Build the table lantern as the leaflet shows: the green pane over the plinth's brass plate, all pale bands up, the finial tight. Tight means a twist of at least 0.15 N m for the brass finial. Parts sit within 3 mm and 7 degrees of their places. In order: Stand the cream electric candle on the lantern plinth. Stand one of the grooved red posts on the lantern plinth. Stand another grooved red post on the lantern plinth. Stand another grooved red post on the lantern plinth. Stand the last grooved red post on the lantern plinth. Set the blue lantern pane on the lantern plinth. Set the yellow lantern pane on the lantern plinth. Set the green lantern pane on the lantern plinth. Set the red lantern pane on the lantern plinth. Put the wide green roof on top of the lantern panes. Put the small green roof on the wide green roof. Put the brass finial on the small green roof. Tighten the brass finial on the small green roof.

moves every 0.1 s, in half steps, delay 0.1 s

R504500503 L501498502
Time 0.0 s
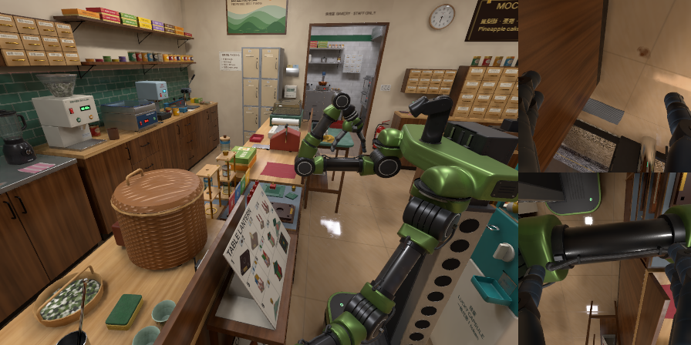C526 R607595522500600500401500513126t500425646i512574647m488574647e558619529 L509722307462588470592533481126t500575645i512426647m488426647e585682373

R504498503 L501496502
R504492503e500496500 L503490501e497492499
R503486501e500488500 L503482501e498484501
R503476501e500480500 L503474501e498474501
R503468501e500472500 L503466501e498466501
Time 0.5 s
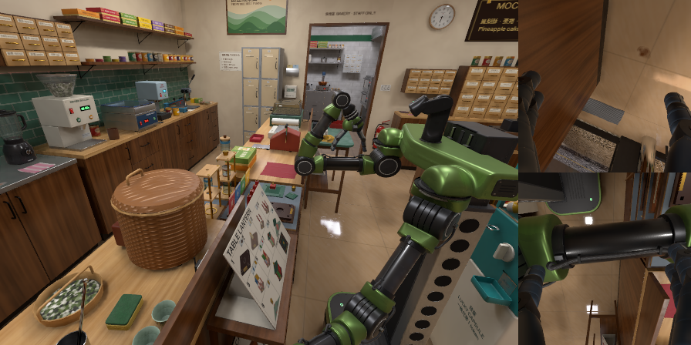C526 R607594522500600500401500513126t500425646i512574647m488574647e558618529 L509720307462588470592533481126t500575645i512426647m488426647e585681373

R502460503e500464500 L501458502e498458501
R502452503e500456500 L501448502e497452499
R502444503e500448500 L501440502e497448499
R504438503e500442500 L503436501e497446499
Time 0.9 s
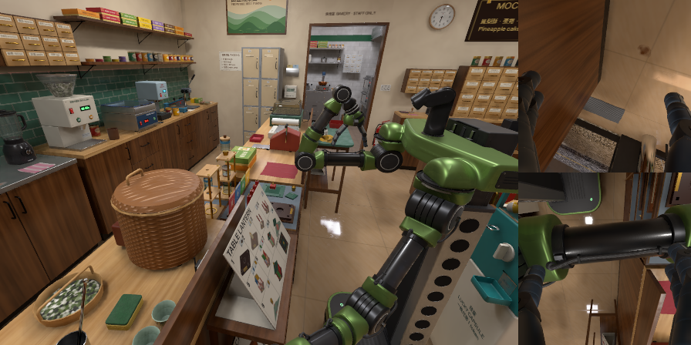C526 R607587522500600500401500513126t500425646i512574647m488574647e558612529 L509713307462588470592533481126t500575645i512426647m488426647e585675373

R504438503e500442500 L503436501e497444499
R504442503e500444500 L503438501e497444499
R503446501e500448500 L501442502e497444499
R503448501e500450500 L501444502e498446501
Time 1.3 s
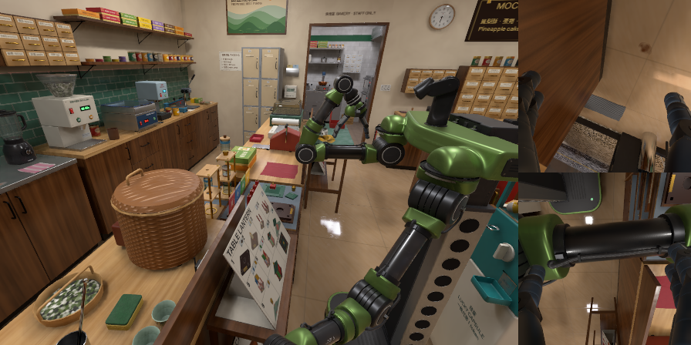C526 R607577522500600500401500513126t500425646i512574647m488574647e558602529 L509703307462588470592533481126t500575645i512426647m488426647e585666373

R503446501e500450500 L501444502e498446501
R504448503e500452500 L503446501e498446501
R504446503e500450500 L503446501e498446501
R504448503e500452500 L503446501e498446501
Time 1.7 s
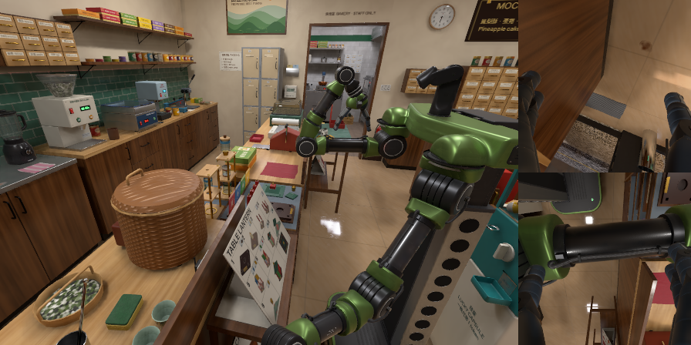C526 R607568522500600500401500513126t500425646i512574647m488574647e558593529 L509694307462588470592533481126t500575645i512426647m488426647e585657373

R504450503e500452500 L504448503e498446501
R504446503e500450500 L502444503e498444501
R504446503e500450500 L501444502e498444501
R504446503e500450500 L501444502e497444499
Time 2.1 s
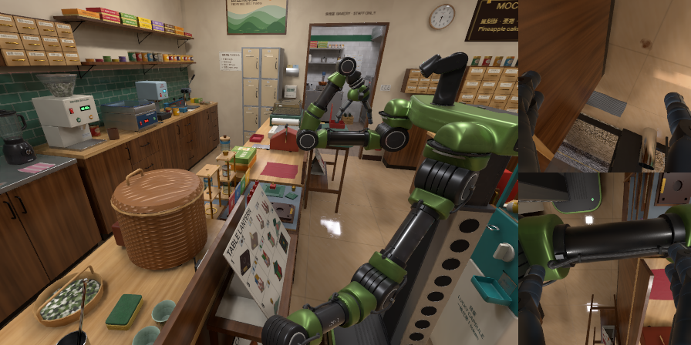C526 R607560522500600500401500513126t500425646i512574647m488574647e558584529 L509686307462588470592533481126t500575645i512426647m488426647e585649373

R504448503e500452500 L503446501e497446499
R502448503e500452500 L503446501e498446501
R502448503e500452500 L503446501e498446501
R504448503e500452500 L503444501e498446501
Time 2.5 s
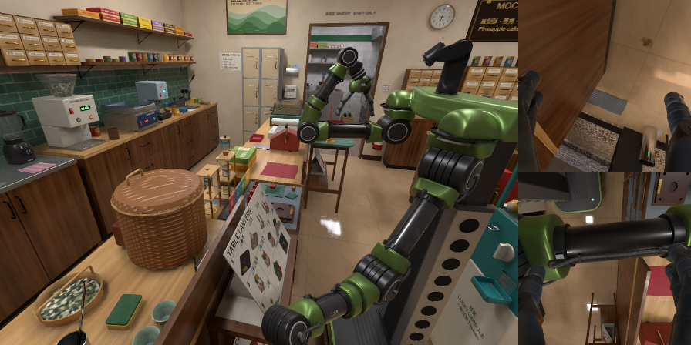C526 R607551522500600500401500513126t500425646i512574647m488574647e558575529 L509677307462588470592533481126t500575645i512426647m488426647e585640373

R504448503e500452500 L504444503e498446501
R504444503e500448500 L504442503e497444499
R504444503e500448500 L502442503e498444501
R504446503e500450500 L501444502e497444499
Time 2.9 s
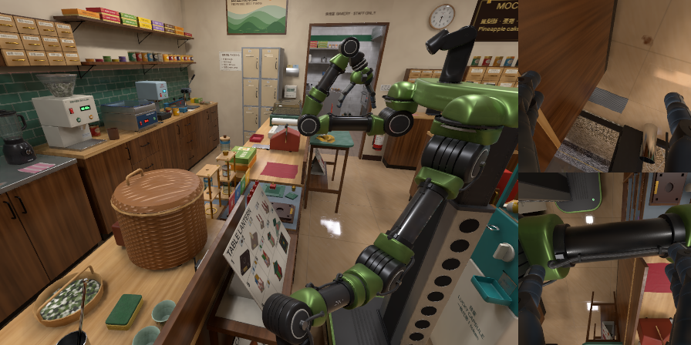C526 R607542522500600500401500513126t500425646i512574647m488574647e558567529 L509668307462588470592533481126t500575645i512426647m488426647e585631373

R504448503e500452500 L501446502e497446499
R503450501e500454500 L503446501e497446499
R503446501e500450500 L503444501e497446499
R504448503e500452500 L503444501e497446499
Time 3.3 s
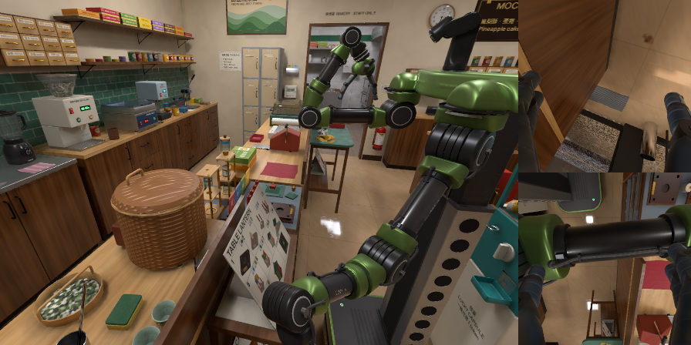C526 R607533522500600500401500513126t500425646i512574647m488574647e558558529 L509660307462588470592533481126t500575645i512426647m488426647e585622373

R504448503e500452500 L503446501e498446501
R504448503e500452500 L504446503e498446501
R504448503e500452500 L502444503e498444501
R504448503e500452500 L502444503e498444501
